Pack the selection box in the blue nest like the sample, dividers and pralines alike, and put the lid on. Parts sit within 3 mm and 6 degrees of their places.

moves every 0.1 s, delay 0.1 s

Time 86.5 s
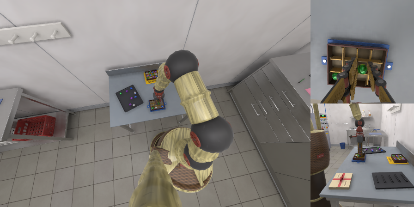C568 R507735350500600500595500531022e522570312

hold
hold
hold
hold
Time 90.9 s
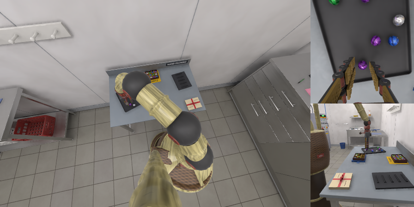C568 R437737349500600500593500538033e484585304

R501504499
hold
R501498499
hold
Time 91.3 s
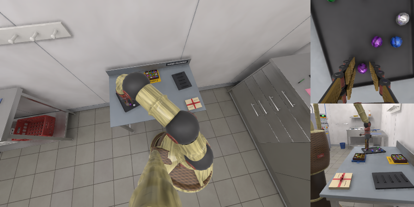C568 R437740349500600500593500538033e484587304

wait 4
R501498499
hold
hold
R501498499500500500487
hold
hold
hold
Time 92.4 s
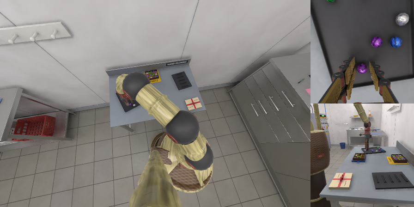C568 R437740349500600500593500538033e484588305

hold
hold
hold
hold
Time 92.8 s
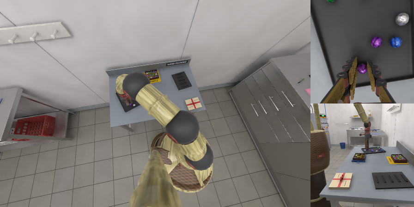C568 R437740349500600500593500538023e484588305

R500494499500500500497
R500485499
R508476498
R522471496
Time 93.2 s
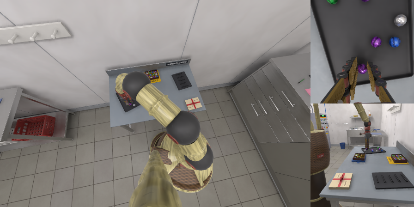C568 R437737349500600500593500538022e484586304

R539475495
R553486494
R561496493
R562499493
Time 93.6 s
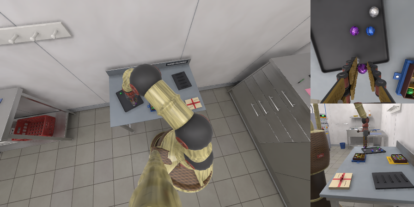C568 R455729348500600500593500538022e494575303

R561498493
R561498493
R562498493
R562498493
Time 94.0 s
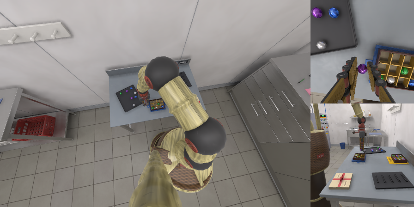C568 R480729345499600500593501538022e507568303

R558499493
R552500493
R541503495
R528506497
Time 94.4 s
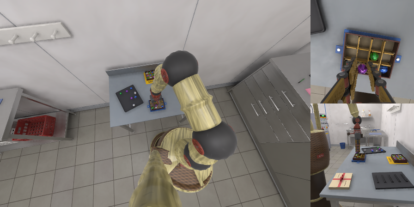C568 R503730342499600500593501538022e519565305

R516509497
R506508498
R501505500
hold
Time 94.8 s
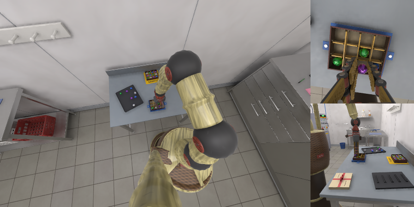C568 R509734342500600500593500538022e523566307

hold
hold
hold
R501499499500500501511
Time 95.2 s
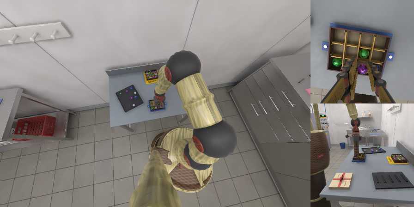C568 R509734342500600500593500538022e523567308

hold
R501498499500500500500
hold
R500498498
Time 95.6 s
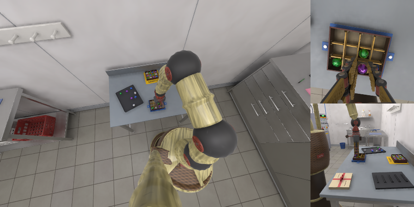C568 R509734342500600500592500538026e523567308

hold
R500498499
R496493500
R488489501
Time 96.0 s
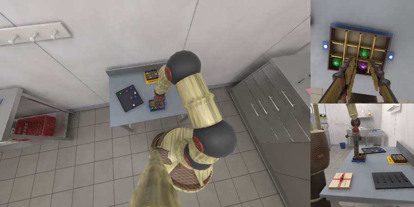C568 R509734342500600500592500538033e523567308

R472490504
R456495506
R445498507
R441498508
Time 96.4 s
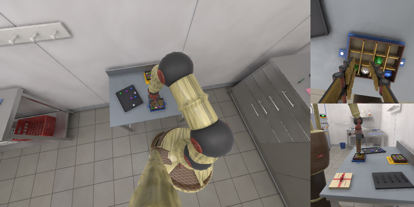C568 R494731344500600500593500538033e516566306

R440498508
R441498509
R443499508
R444499508
